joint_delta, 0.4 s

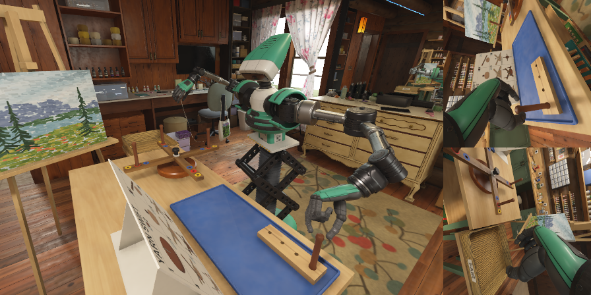R joints 87 103 -55 124 97 -63 -31, 438 -391 279, 37 -34 -87, 69 72 1, 53, tips 15 13 124, 21 80 126, 4 81 125, -12 81 122, -27 83 109. L joints 91 113 -89 70 139 -64 -118, 320 724 134, 43 34 -84, -63 78 0, 15, tips 16 -26 124, 16 -70 125, 7 -43 73, -10 -40 65, -21 -39 59. Torso joints 232. Base. Camera 707 1015 536, -34 -86 -39, -93 37 1

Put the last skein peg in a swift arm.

R500500500500500500500501t500500499m500500500r500500500l500499500 L507475470469516510476498t499500501i500501500m499500501r500500501l500500501 B500500500
